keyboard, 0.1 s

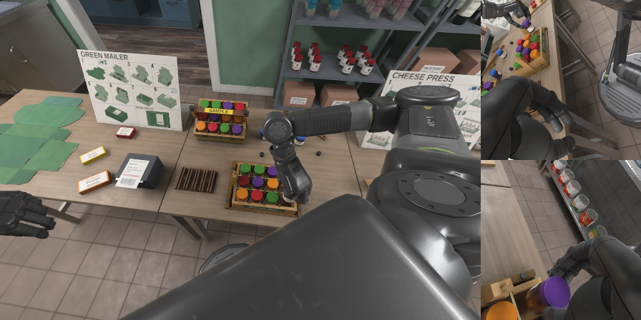R 162 515 232, 2 100 -2, 55 -3 -83, 34, tips 14 21 124, 25 70 126, 7 70 125, -10 42 56, -22 42 51. L -440 411 89, 0 100 0, -99 0 -13, 10, tips 15 -34 125, 24 -60 125, 6 -59 125, -10 -40 66, -21 -39 59. Base. Head -27 56. Camera 1459, 0 83 56, 100 0 0

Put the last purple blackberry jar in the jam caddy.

R> f11 s1 e1 x15 L> x1
